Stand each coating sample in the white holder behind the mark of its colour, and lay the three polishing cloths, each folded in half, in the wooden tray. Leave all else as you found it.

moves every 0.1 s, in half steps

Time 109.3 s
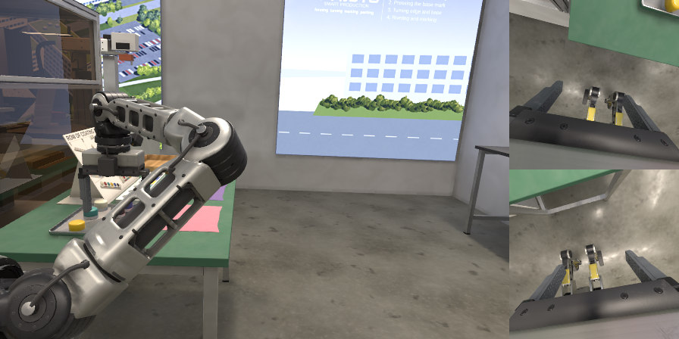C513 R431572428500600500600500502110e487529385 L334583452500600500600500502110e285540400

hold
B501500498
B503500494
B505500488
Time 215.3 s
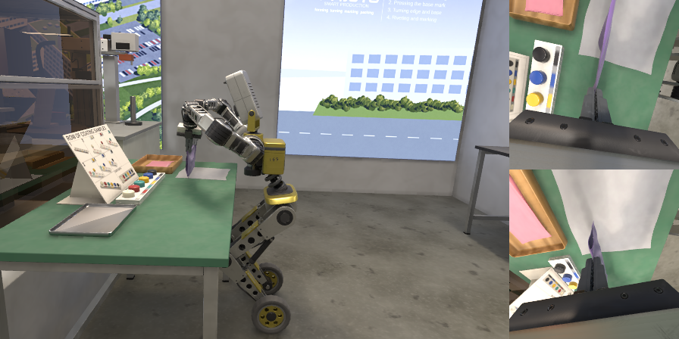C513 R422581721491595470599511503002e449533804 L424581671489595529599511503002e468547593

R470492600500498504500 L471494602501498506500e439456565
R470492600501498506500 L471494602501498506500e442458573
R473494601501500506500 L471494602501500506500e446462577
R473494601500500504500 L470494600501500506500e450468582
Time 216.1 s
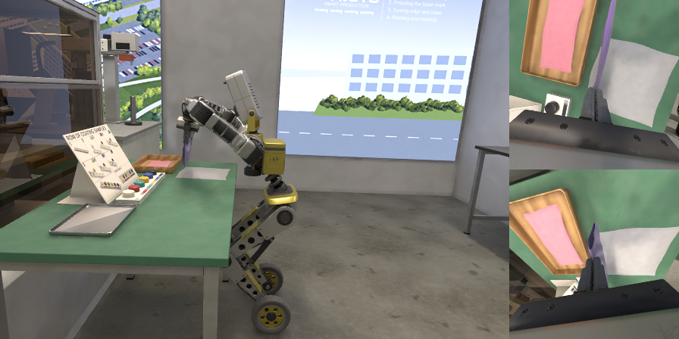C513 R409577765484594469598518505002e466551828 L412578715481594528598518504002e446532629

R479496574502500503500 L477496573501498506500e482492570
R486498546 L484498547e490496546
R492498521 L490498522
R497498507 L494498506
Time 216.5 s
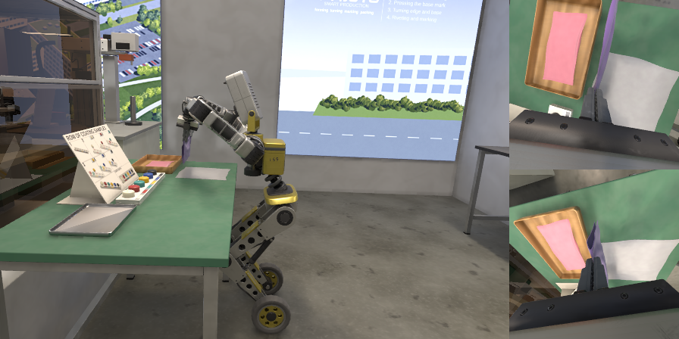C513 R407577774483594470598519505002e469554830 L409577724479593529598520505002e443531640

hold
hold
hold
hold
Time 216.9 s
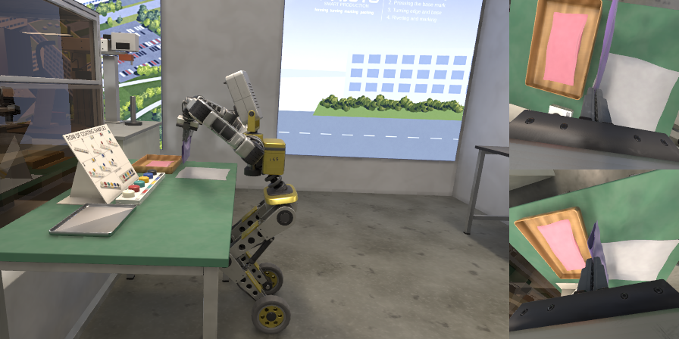C513 R407577774483594470598519505002e469554831 L409577724479593529598520505002e443531640

hold
hold
hold
hold
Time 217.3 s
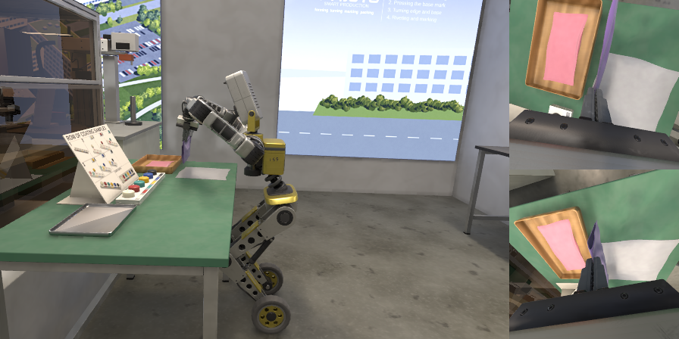C513 R407577774483594470598519505002e469554830 L409577724479593529598520505002e443531640

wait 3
R495500499499500503500 L495500499499500503500
R484500500500500504500 L486500499
R460500499501500509500 L461498498501500509500
R435500497499500514500 L435500497499500514500
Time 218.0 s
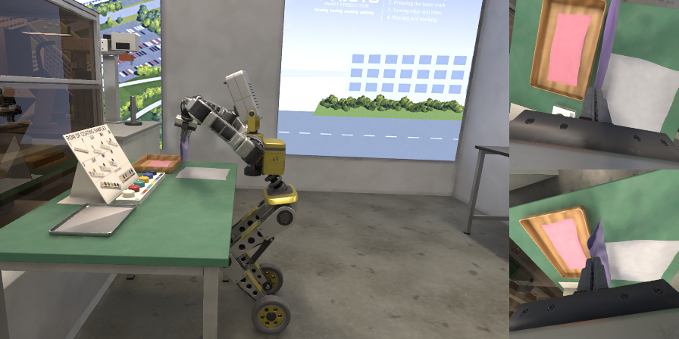C513 R402577774479593470597523505002e467553830 L405577724476593529597524505002e442532640

R415500496498500520500 L414500497498500520500e491508515
R404498496497500523500 L404498496499500522500e490510518
R399498496498500524500 L398496494500500523500e487514517
R397498497500500523500 L398498494498500524500e485518521
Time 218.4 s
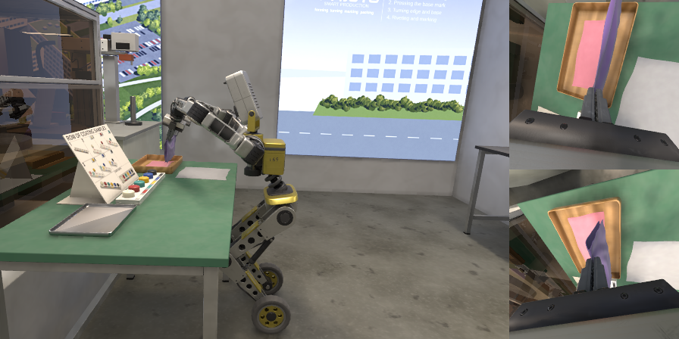C513 R382577773466589469593538505002e460552825 L385577723462588528592538505002e439535644

R400502498500500523500 L401500495498500524500e484520524
R405506497499500522500 L404504496499500522500e483524527
R415516498499502517500 L415514496500500516500e481526526
R426526498499502510500 L428528497499498510500
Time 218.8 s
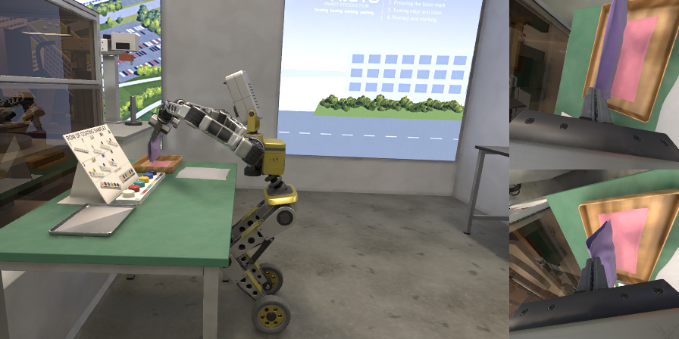C513 R362578772453583468586550505002e451552818 L364578722450582528586551504002e436540650

R438536498500500504500 L438536498
R450544498 L447542497
R468546498 L468544498
R491544501 L493546500502500499500
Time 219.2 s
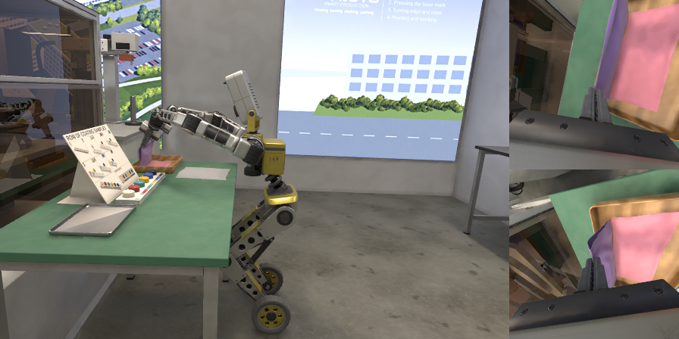C513 R351588771452582468585552505002e444555813 L353587722448581527585553505002e432548655

R520542502501500497500 L519544500501500497500
R542544503500500496500 L540544501500500496500e502494473
R553544503500500496500 L553544503500500496500e506488471
R556544503499500494500 L555544502500500496500e505492474
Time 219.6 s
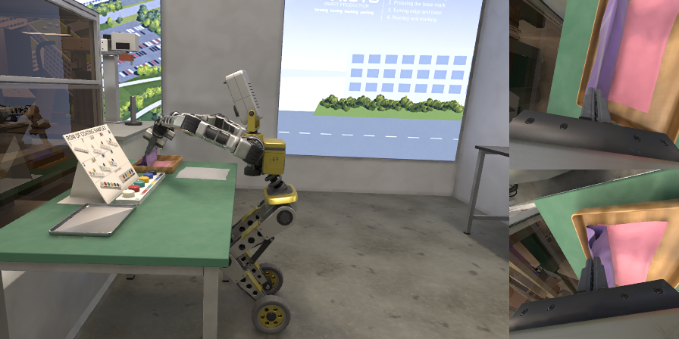C513 R358597772454583468586550505002e449559819 L360597722450582527586551505002e432548650

R556546503500500493500 L555546502500500493500e505494478
R556544503501500495500 L555544502
R556544503501500495500e534508526 L555544502500500496500
R553544503501500495500 L553544503500500493500
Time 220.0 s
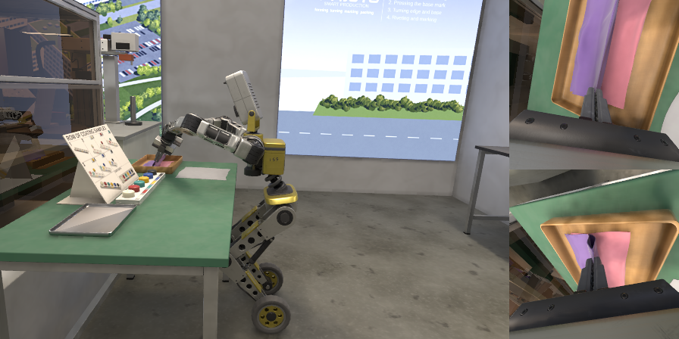C513 R370607773457585469589546505002e456562826 L373607723453584527588548505002e433547646

R548540501500500496500 L548540501
R540532501500500496500 L540534501500500496500
R527520502 L526522500
R513512502 L512512500
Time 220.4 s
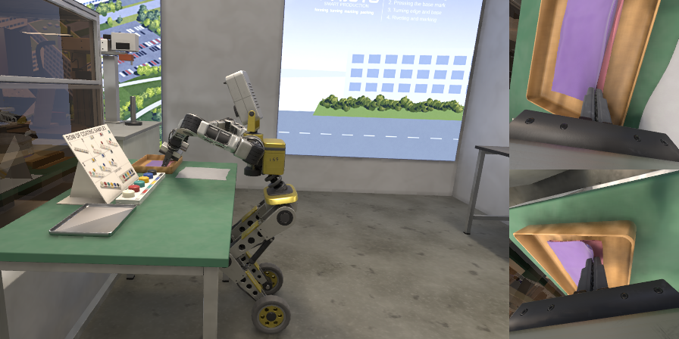C513 R379614773459586469590544505002e461564830 L381614723456585527589545505002e433547644

hold
R501502502499500498520 L503500501500500500520
hold
R503498501
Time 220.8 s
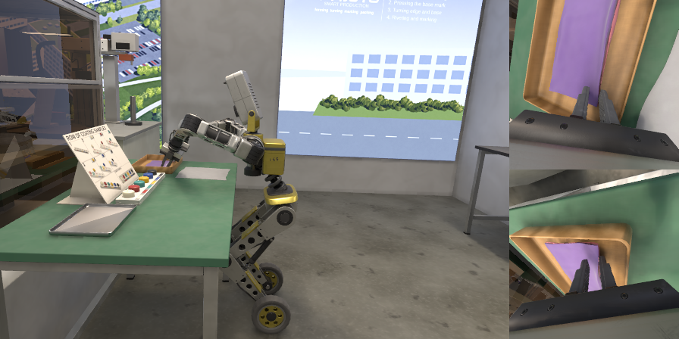C513 R380615773460586468590543504022e462565830 L382614723456585527589545505022e433547644

hold
hold
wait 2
L503500501
hold
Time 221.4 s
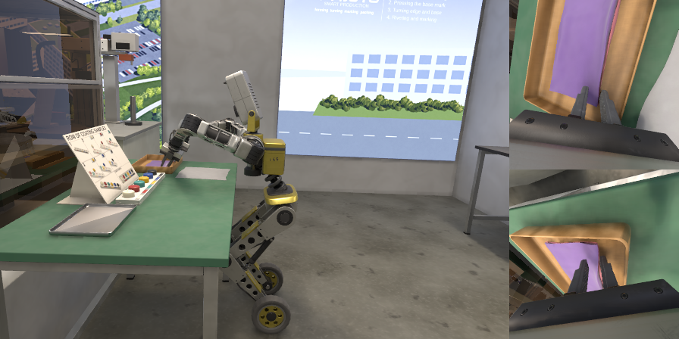C513 R380614773460586469590543504022e462565830 L382614723456585527589545505022e433547644

L500500500
hold
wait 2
R503496501 L503496501
R507486500 L509486499
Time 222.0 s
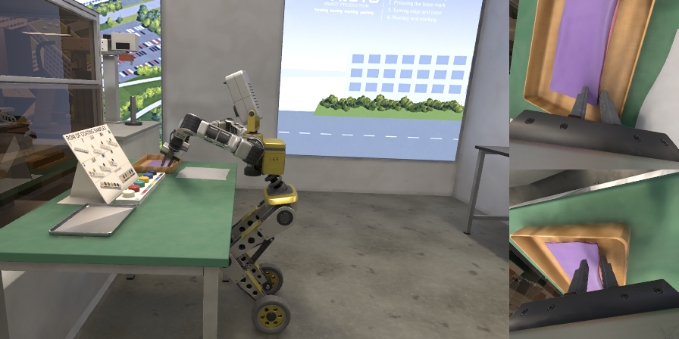C513 R380614773460586469590543504022e462565830 L382614723456585527589545505022e433547644

R514474501502500499503 L516474500501500497503
R523460500501500495500 L524462502501500495500e513476494
R531450500499500491506 L532450502499500491507e515472493
R541442498499500487500 L541442498501500486500e516474488
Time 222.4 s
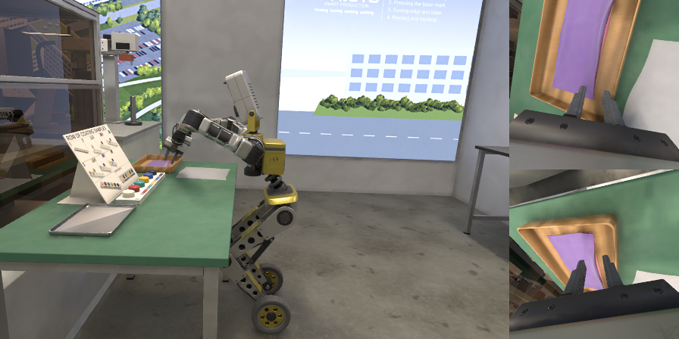C513 R386604773464588469592539504031e465563831 L388604723460588528592540505030e435542643

R550442493501500483500 L551442495500502481500
R563458480502502480500 L561458481500502481500
R573480467501502478500 L567480468500502481500
R579498457499504479500e507488500 L573500458500504481500
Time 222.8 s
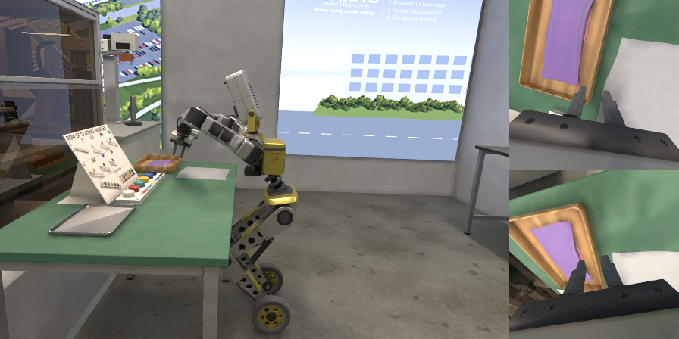C513 R400597768477593470597525503031e466560831 L402597718473592529596527504030e439538636

R583510452500504481503e508490502 L577510450500504481503
R587514447500504481500e504490500 L580514447500504481500
R587514447498504482500 L581516448500504481500
R585514448498504482500 L581518448500504481500e525510445
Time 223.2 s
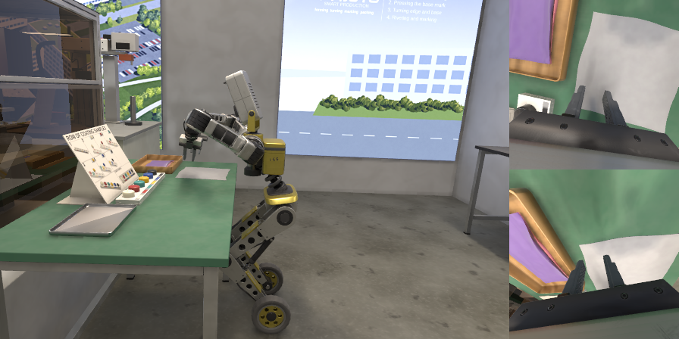C513 R417599758487595470599514500034e468558831 L418599708485594530599515501033e444540623

R584514449500502481500 L578518448500504481500e528510446
R574512452501502483500 L568514454500504484500
R560510461500502488500 L554512462499502487500
R538506477499502491500 L535508476498502489500
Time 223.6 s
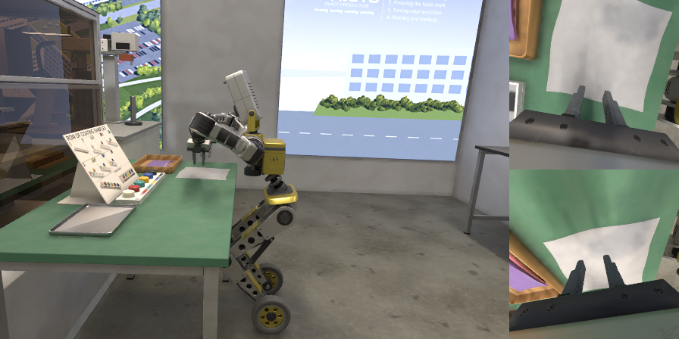C513 R433602748497596471600502498034e465555829 L433602698497595530600503499033e449542612

R517504490 L517504490
R505502497 L505502497
R502500499
hold
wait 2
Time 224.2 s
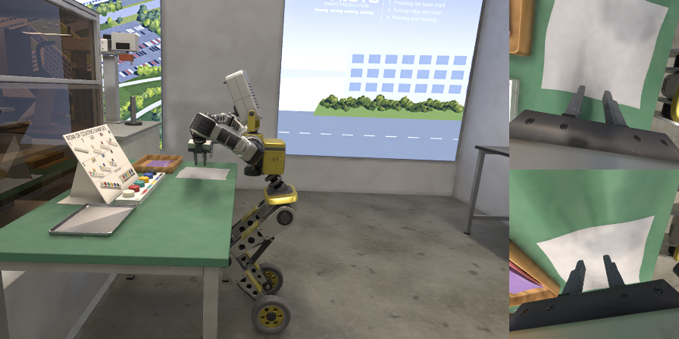C513 R436603747499596471600500498034e465555829 L435603697500596529600501498033e450543610

R500506500 L503506501
R503516501 L503514501
R507534500 L504532500
R509550499 L506548499
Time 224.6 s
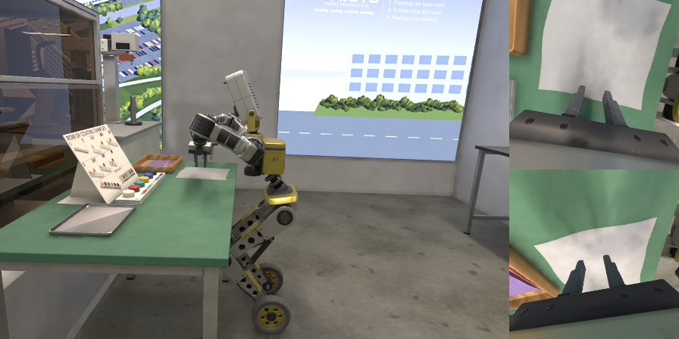C513 R436605747499596471600500498034e465556829 L435605697499596530600501498033e449544611

R506554499 L506554499e489514502
R504552500 L504550500e490512504
R501540502 L500538500e490512504
R501526502 L499526498e494510501
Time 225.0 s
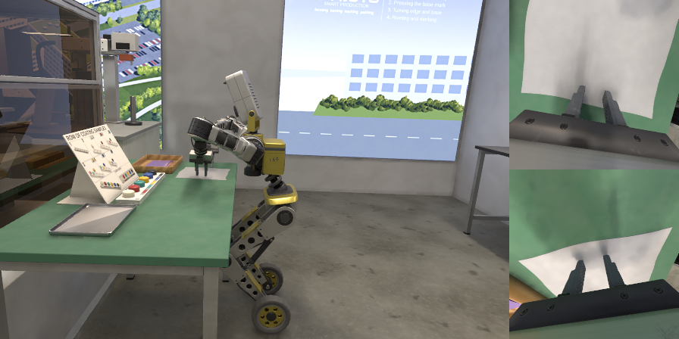C513 R438617747500596471600500498034e464560830 L436617697500596529600501498033e447547611

R500512500 L500514500e496506500
R500506500 L500506500e498502501
R498504501500500500497 L500504500
R498504501500500500509
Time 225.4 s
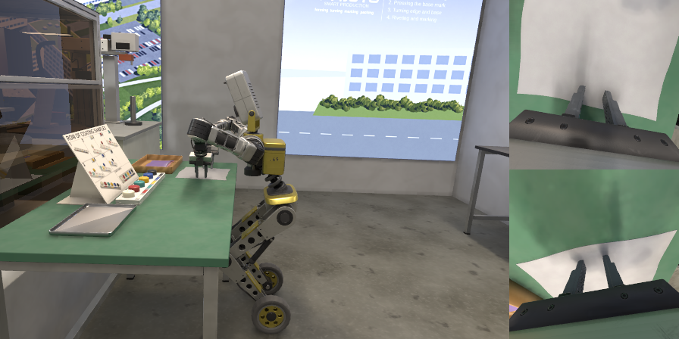C513 R438619747499596471600500498032e464561830 L436619697500596530600501498033e446548611

R500504500
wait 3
R500504500500500500495 L500504500500500500495
hold
R500504500500500500495 L497504499500500500495
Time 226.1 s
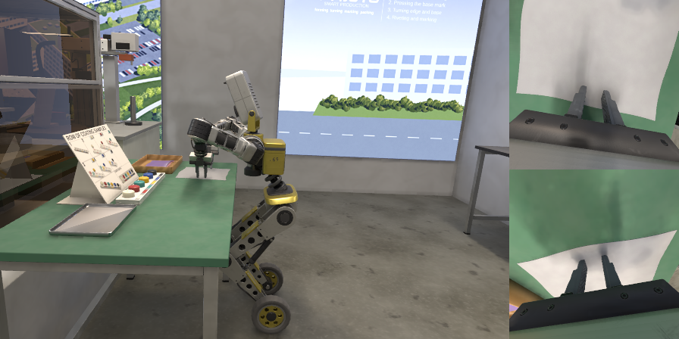C513 R438619747499596471600500498028e464561830 L437619697500596530600501498029e446548611

hold
R500504500502500499495 L497504499500500500495
hold
R500504500500500500495 L497504499500500500495
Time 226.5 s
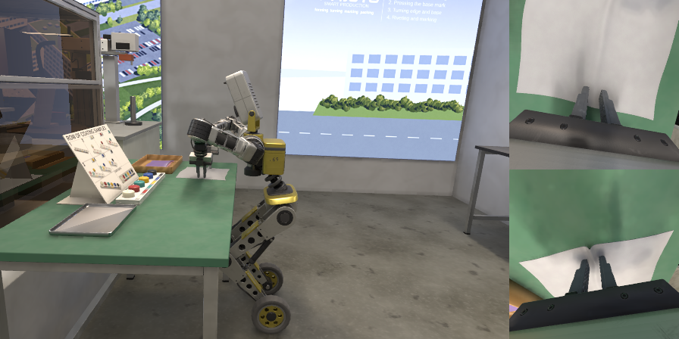C513 R438619747499596471600500498019e463561830 L437619697500595530600500498020e446548611

hold
R500504500500500500495 L498504501500500500495
hold
R500504500502500499497 L499504498498500501497
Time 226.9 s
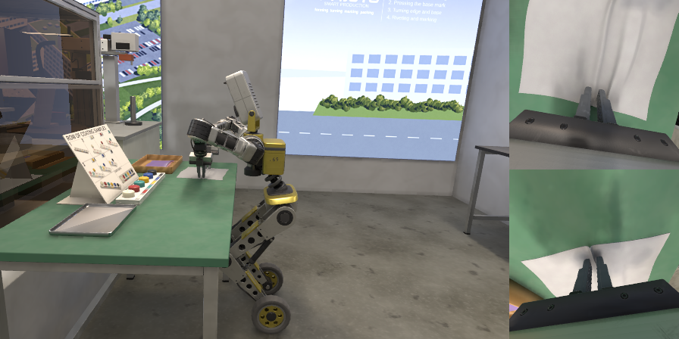C513 R438619747499596471600501497011e464561830 L436619697500595530600501498012e446548611

hold
R498504501499500498497 L499504498500500500497
hold
L499504498499500498497
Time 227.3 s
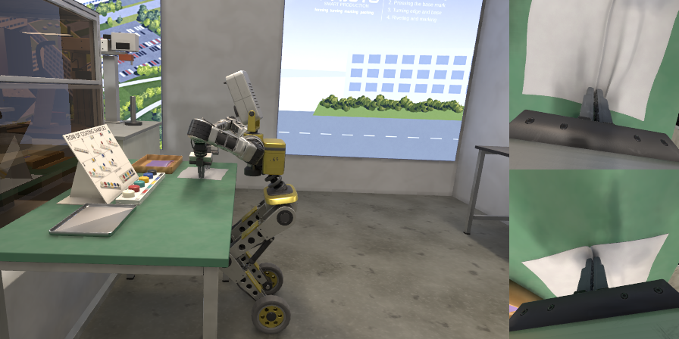C513 R438619747499596470600500497002e464561830 L436619697500595530600501498004e446548611

hold
hold
L499504498498500501500
hold
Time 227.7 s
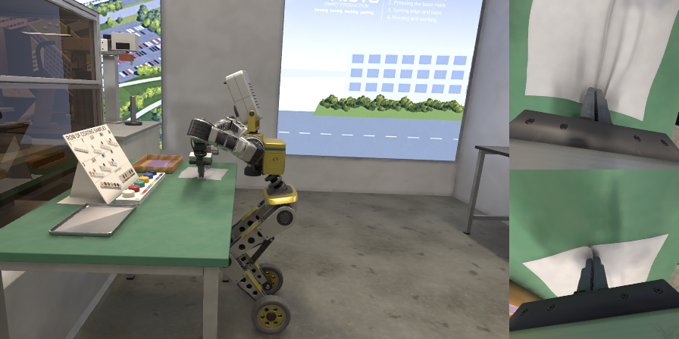C513 R438619747500596470600500497002e464561830 L436619697500595530600501498002e446548611

L499504498500500500505
hold
hold
L499504498497500499500
